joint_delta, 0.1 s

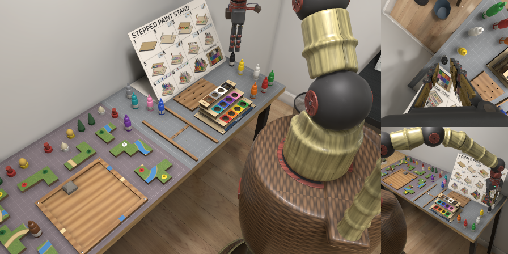R joints 69 52 23 53 0 52 -83, 302 -712 908, 0 0 -100, -25 97 0, 31. Torso joints 317. Base. Camera 229 581 1722, 14 -68 -72, -98 -20 0

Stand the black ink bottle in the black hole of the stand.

R500500502501499493499500 B500500500
